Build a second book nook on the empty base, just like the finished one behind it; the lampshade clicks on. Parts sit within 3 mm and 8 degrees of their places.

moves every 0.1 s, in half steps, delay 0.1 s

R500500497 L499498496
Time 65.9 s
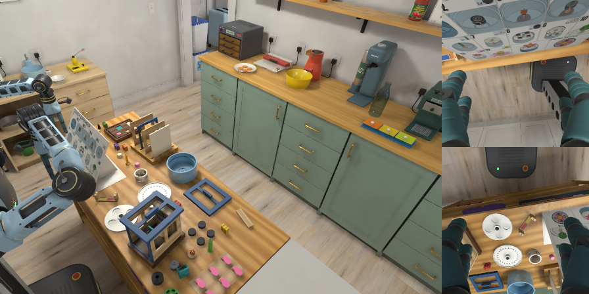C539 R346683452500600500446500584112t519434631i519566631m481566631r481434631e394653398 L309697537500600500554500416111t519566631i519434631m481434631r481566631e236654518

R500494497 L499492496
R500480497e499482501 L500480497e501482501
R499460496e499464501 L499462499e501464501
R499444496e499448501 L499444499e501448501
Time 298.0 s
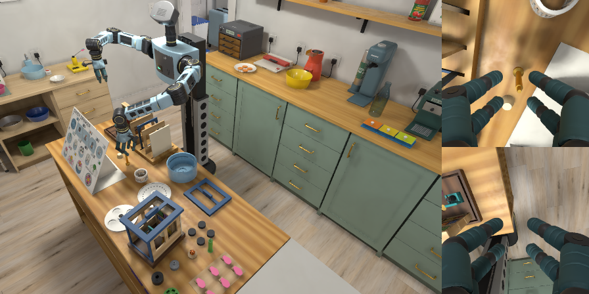C539 R320700670500600500447500585027t519478631i519522631m481521631r481479631e327656746 L382745547500600501454500411030t519523631i519477631m481477631r481523631e453667567

hold
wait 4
L499500503
hold
hold
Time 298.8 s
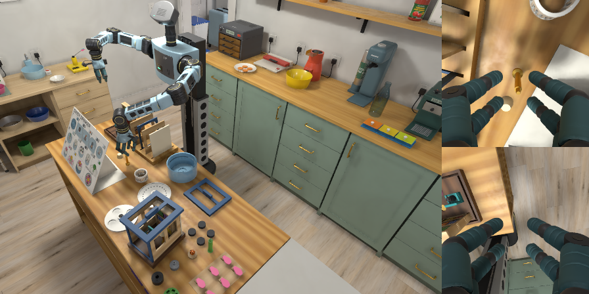C539 R320700670500600500447500585027t519478631i519522631m481521631r481479631e327656746 L382745547500600500454500411030t519523631i519477631m481477631r481523631e453667566

hold
hold
L502514496498498501500
L500528493
L500542493
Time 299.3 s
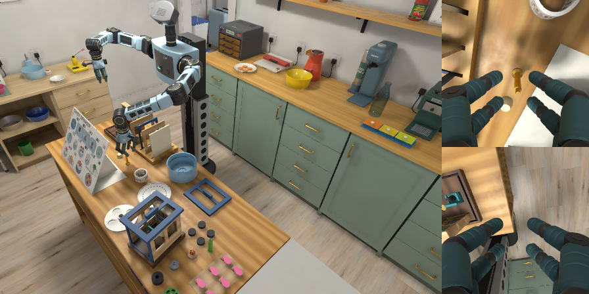C539 R320700671500600500447500585027t519478631i519522631m481521631r481479631e327656746 L382746546500600500454500411030t519523631i519477631m481477631r481523631e453667567

L499546496
L502550499
L503548501
L503542501
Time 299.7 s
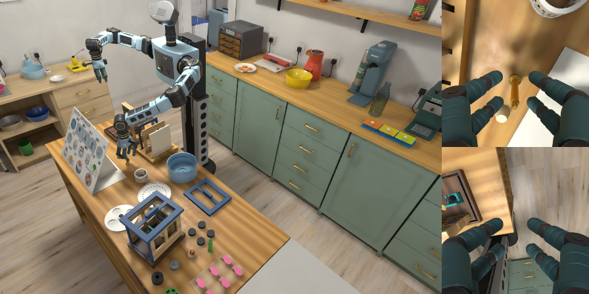C539 R320700670500600500447500585027t519478631i519522631m481521631r481479631e327656746 L382754545500600500455500411030t519523631i519477631m481477631r481523631e450671567

L503532501
L501520502
hold
hold
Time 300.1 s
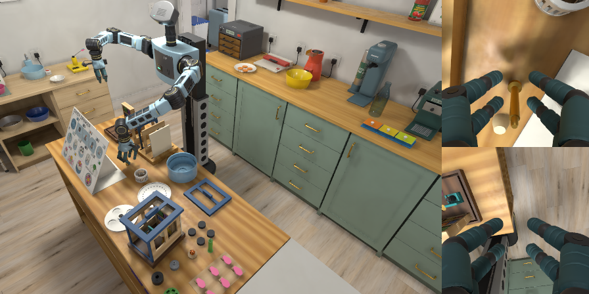C539 R320700670500600500447500585027t519478631i519522631m481521631r481479631e327656746 L382759545500600500455500411030t519523631i519477631m481477631r481523631e449674568

hold
Lm500508500r500492500
Lm500507501r500493501
Lm500507501r500493501
Lm500508500r500492500
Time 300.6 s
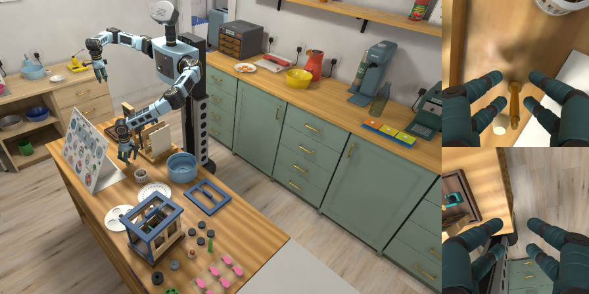C539 R320700671500600500447500585027t519478631i519522631m481521631r481479631e327656746 L382759545500600500455500411030t519523631i519477631m481483632r481517632e449674568

Lr500493499
Lr500494499
Lm500503499r500496499
Lm500505499r500493499
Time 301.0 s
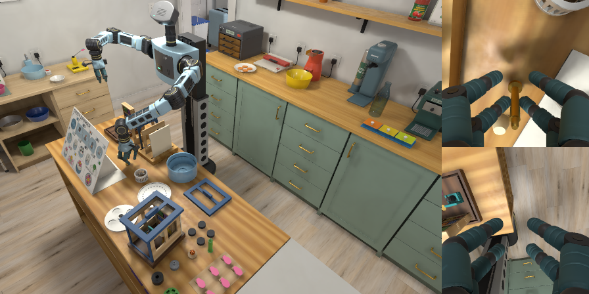C539 R320700670500600500447500585027t519478631i519522631m481521631r481479631e327656746 L382759545500600500455500411030t519523631i519477631m481487632r481512632e449674568

Lm500507498r500491498
Lm500508497r500490497
Lm500510496r500488496
Lm500511495r500488495
hold
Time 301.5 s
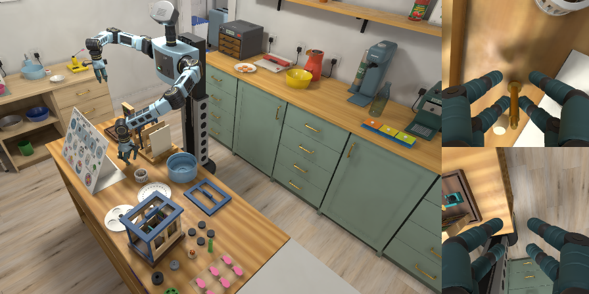C539 R320700671500600500447500585027t519478631i519522631m481521631r481479631e327656746 L382759545500600500455500411030t519523631i519477631m481487632r481510632e449674568

hold
L503474505
L501448512500504500500
L490414528503516501500
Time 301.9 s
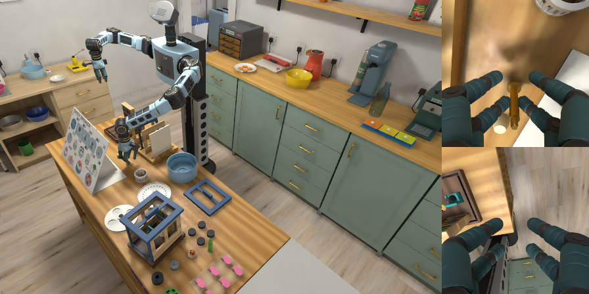C539 R319701670500600500447500585027t519478631i519522631m481521631r481479631e327656746 L382758545500600500455500411030t519523631i519477631m481487632r481510632e449674568

L475396548504532499500
Re499500498 L451402577507556500500e470456506
L427422600509576499500
L410448617510592500500
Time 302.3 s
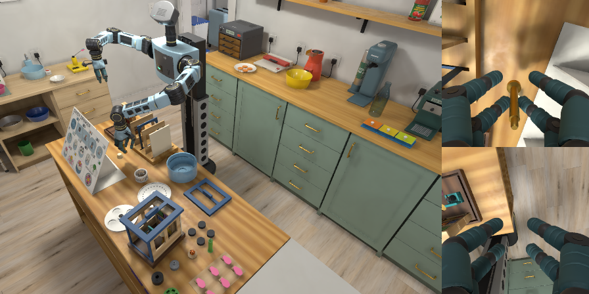C539 R320700670500600500447500585027t519478631i519522631m481521631r481479631e327656746 L377742554500600502437501422030t519523631i519477631m481487632r481510632e450667567

L404466625511598502500
L412482634512600504500
L427496641513600505500
L454512650512596507500
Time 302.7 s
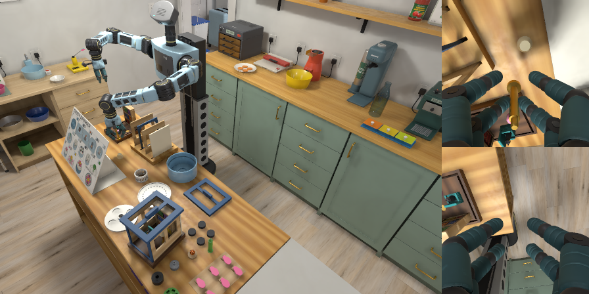C539 R319701671500600500447500585027t519478631i519522631m481521631r481479631e327656746 L361737575502600508406505467030t519523631i519477631m481487632r481510632e437665573

L478526653513590508500
L502544649510574508500
L516556634509554506500
L523558605505532504500
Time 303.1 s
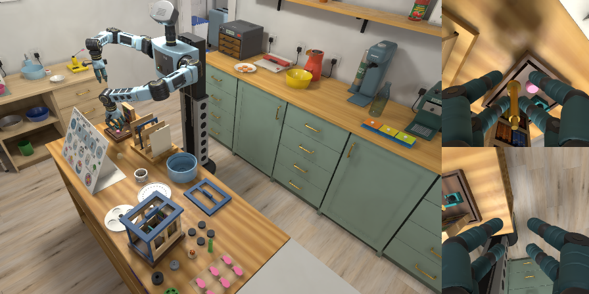C539 R319701671500600500447500585027t519478631i519522631m481521631r481479631e327656746 L357742600504599512401502516030t519523631i519477631m481487632r481510632e429668578

L521548578
L513530544
L507514522
hold
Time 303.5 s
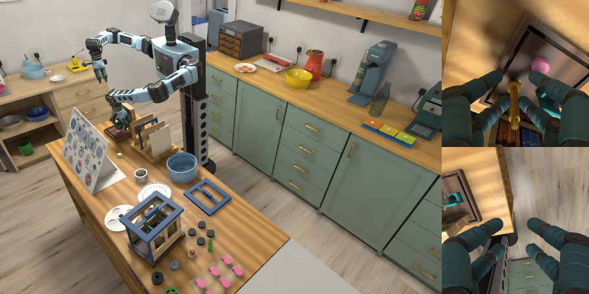C539 R319701671500600500447500585027t519478631i519522631m481521631r481479631e327656746 L359749612504599513403500526030t519523631i519477631m481487632r481510632e427673580

L503500501503500501500
hold
hold
hold
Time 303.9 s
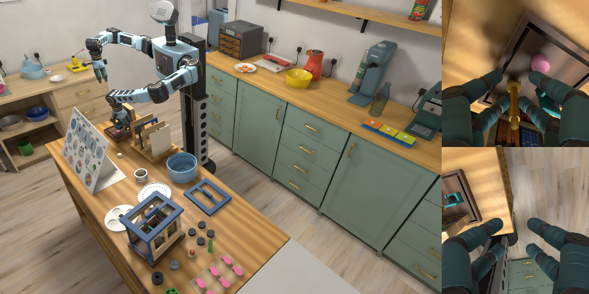C539 R319701671500600500447500585027t519478631i519522631m481521631r481479631e327656746 L359750613504599515403500526030t519523631i519477631m481487632r481510632e427673580

L504504499499500503500
L504510499501500504500
L504514499
L503512501
L503508501
